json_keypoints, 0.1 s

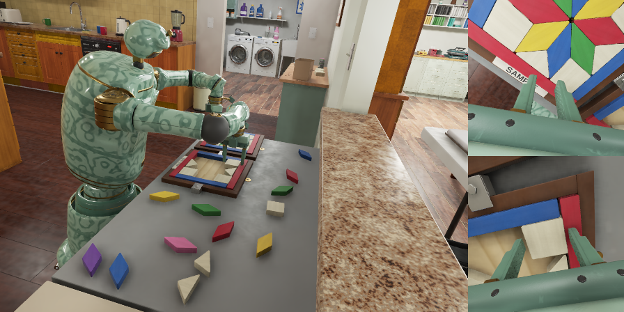R 542 -23 37, 0 -1 -100, 95 -31 0, 67. L 457 238 85, -1 -1 -100, 19 -98 1, 29. Base. Camera 435 -1143 592, 9 90 -43, 99 -6 8
{"right": {"points": [542.3, -22.5, 157.1, 501.0, -9.6, 37.1, 583.3, -36.6, 37.2]}, "left": {"points": [457.9, 238.8, 205.3, 461.8, 213.4, 85.6, 452.6, 261.7, 85.1]}, "base": [0.0, 0.0, 0.000]}

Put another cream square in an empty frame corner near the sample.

{"right": {"points": [542.5, -22.5, 157.5, 498.8, -8.8, 37.5, 585.9, -37.3, 37.5]}, "left": {"points": [457.9, 238.7, 205.3, 461.8, 213.3, 85.5, 452.6, 261.6, 85.1]}, "base": [0.0, 0.1, 0.000]}
